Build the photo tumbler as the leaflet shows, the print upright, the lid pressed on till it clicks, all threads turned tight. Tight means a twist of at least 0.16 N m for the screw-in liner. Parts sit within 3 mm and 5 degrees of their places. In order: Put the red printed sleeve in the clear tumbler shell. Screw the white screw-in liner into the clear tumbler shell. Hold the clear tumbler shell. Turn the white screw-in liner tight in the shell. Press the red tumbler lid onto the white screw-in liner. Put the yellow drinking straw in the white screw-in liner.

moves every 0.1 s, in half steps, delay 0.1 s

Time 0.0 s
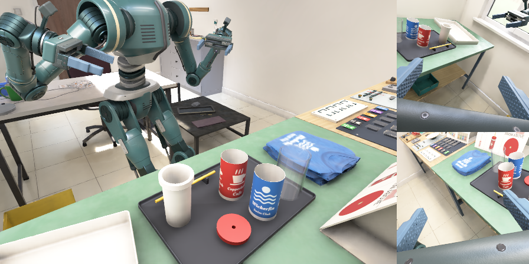C528 R443532406592539511511503401110e356558445 L516537502469519407405486529110e496586581

hold
Re511512496
Re528528491
Re542538487
Re547540485
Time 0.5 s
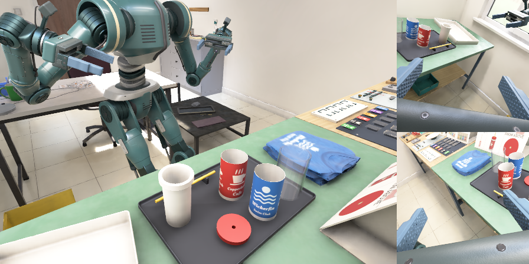C528 R443532406592539511510503401110e361563443 L516537502469519407405486529110e496586581

R502500501e548538483
Re551534482
Re540524486
hold
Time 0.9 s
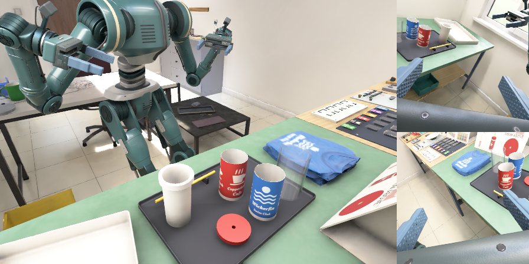C528 R443532406592538511510503401110e371570440 L516537502469519407405486529110e496586581

hold
hold
B502498500
B506494500
B510488500
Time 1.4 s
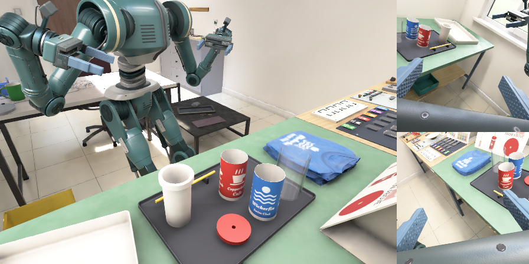C528 R443532406592539511510503401110e371571440 L516537502469519407405486529110e496586580

B514483500
B519478500
B523474500
B526471500
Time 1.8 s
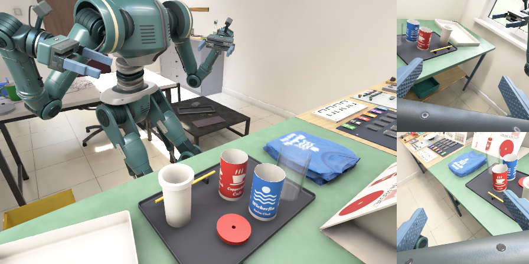C528 R445532397592539511510503401110e373571431 L518537493469519407405486529110e497586572

B528468500
B530465501
B532463501
B533462500
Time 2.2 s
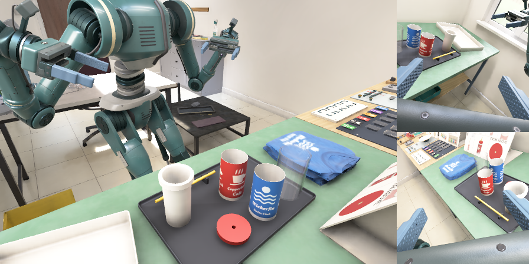C528 R448532377592539511511503401110e377570408 L521537473469519407405486529110e501586549

B534462500
B533462500
B532463500
B530465500
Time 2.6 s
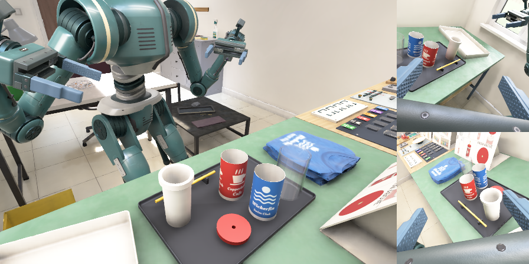C528 R452532356592539511511503401110e380570388 L525537452469519407405486529110e504586528

B529468501
B526471501
B523474500
B519478500
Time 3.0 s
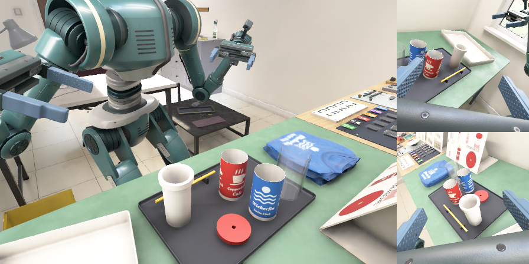C528 R455532340592539511511503401110e383570374 L528537436469519407405486528110e507586515

B515482500
B511487500
B506493500
hold
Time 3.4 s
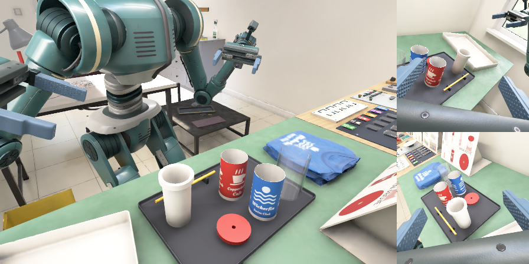C528 R457532329592539511511503401110e385570363 L529537425469520407405486529110e509586504

hold
hold
hold
R515512496499500502500
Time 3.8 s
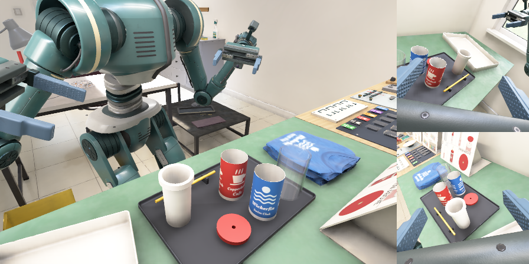C528 R457532330592539511511503401110e384570363 L529537426469519407405486528110e509586505

R534524494500500504500
R553536496498498508500
R565546503496498513500
R573550515494498517500
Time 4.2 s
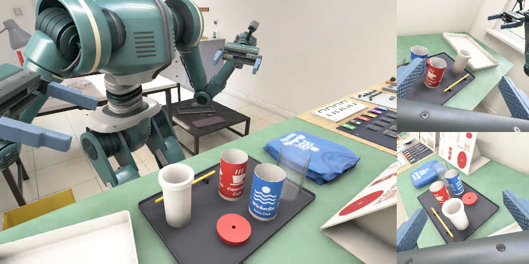C528 R463536329590541511511503401110e385571362 L529537426469519407405486528110e509586505

R579552525496498518500
R579550534495498520500
R580548541495498520497
R579546547495496520500
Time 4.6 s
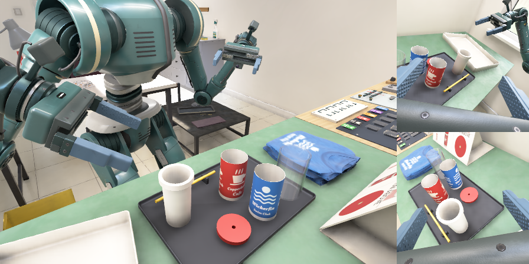C528 R479547333584553511513501401110e386568357 L529537426469519407405486528110e509586504

R578542551495496520493
R576540554497496521500
R575540556497498521494
R572538557495498520500e583478433
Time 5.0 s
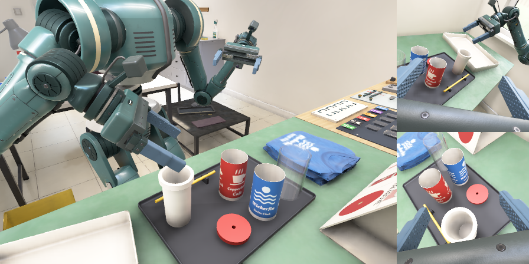C528 R496556344575565512516500401100e392561343 L529537426469519407405486528110e509586504

R572536559495496520494e608504454
R572534563495496520500e626524478
R569532564496496518500
R565530562498498514500
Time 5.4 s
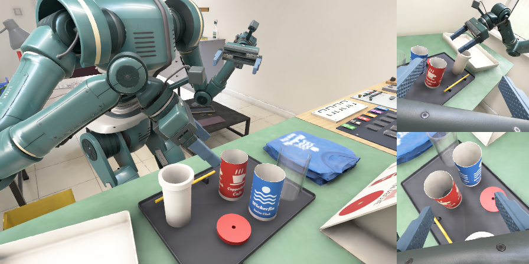C528 R513565358563577511518499402088e419562334 L529537426469520407405486528110e508586504

R561528558497498510500
R551522547499498506500
R538516536
R519510520499500502500
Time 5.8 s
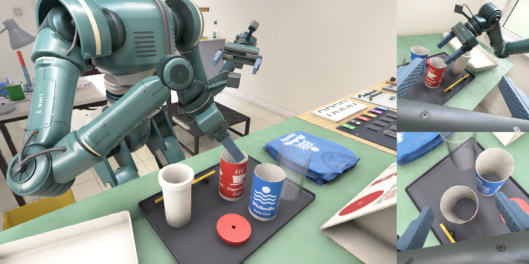C528 R524570368558581511519499402088e434566337 L529537426469519407405486528110e508586504

hold
R500500500
hold
R500502500
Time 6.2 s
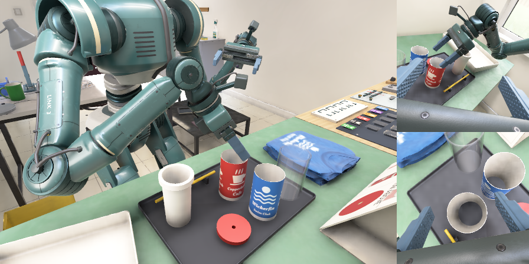C528 R526571370557581510519499402088e437567338 L529537426469519407405486528110e508586504

R499512497
R499524497500500500489
R499532497
R499530497
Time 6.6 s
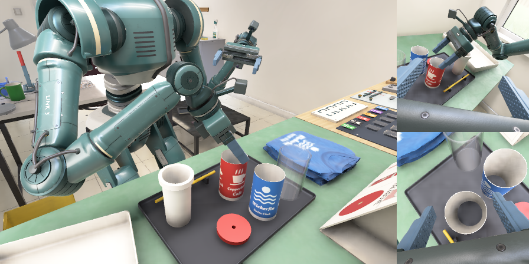C528 R526574370557581511519499402078e436567339 L529537426469519407405486528110e508586504

R498522499
R500514500
hold
hold
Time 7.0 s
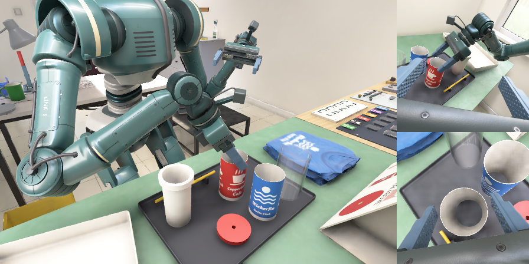C528 R526579370557581510519499402077e433568340 L529537426469519407405486528110e508586504

hold
R500498500500500500485
hold
R500500500
hold
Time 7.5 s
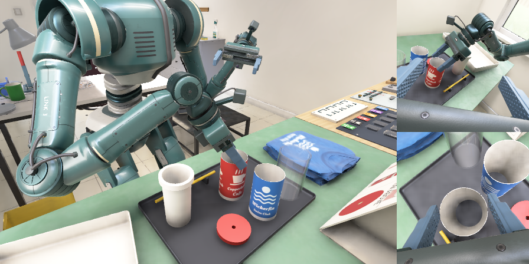C528 R526578370557581510519499402066e433568339 L529537426469519407405486528110e508586504

hold
hold
R500478500501500498497
R503452499502500496497
R507424499500502496500
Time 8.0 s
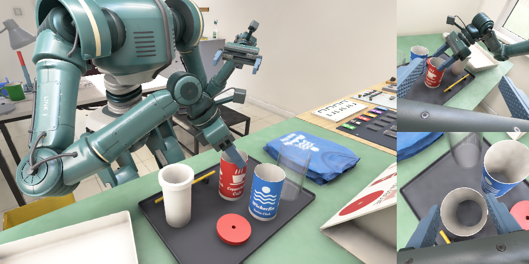C528 R526577370557581511519499402064e433568339 L529537426469519407405486528110e508586504

R511408501501504494500
R516396499502506492500
R522392500502506492500e574468493
R536396499500506491500e582460495
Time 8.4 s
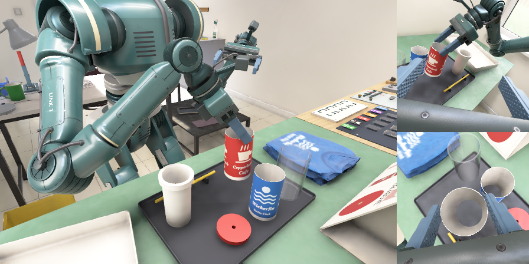C528 R529556369562578509516499401064e447561336 L529537426469519407405486528110e508586504

R548406501501506489500e574440485
R564428500501506489500e563442488
R578452500503504490500
R586486501502504492500
